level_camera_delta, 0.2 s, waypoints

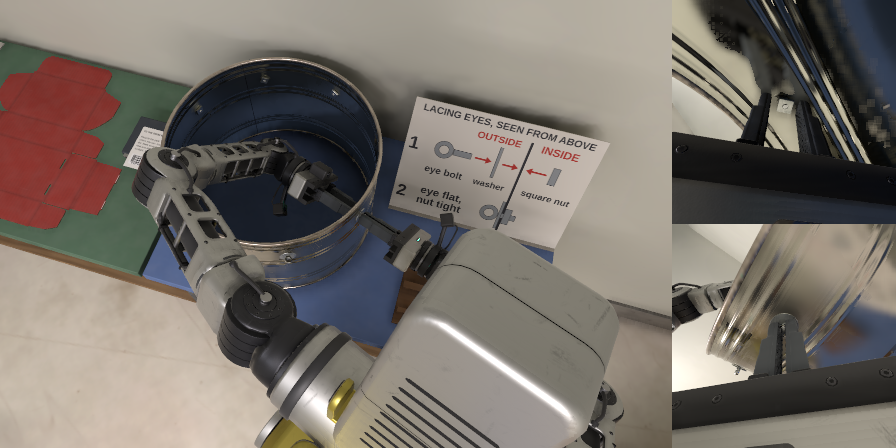R 67 913 418, -81 0 58, 43 67 60, 6. L 39 911 438, 81 0 -59, 42 70 57, 29. Base. Camera 1117, 1 91 41, 100 -1 0

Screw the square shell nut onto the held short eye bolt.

R500500500497500502494 L500501501503500498471 B500500500
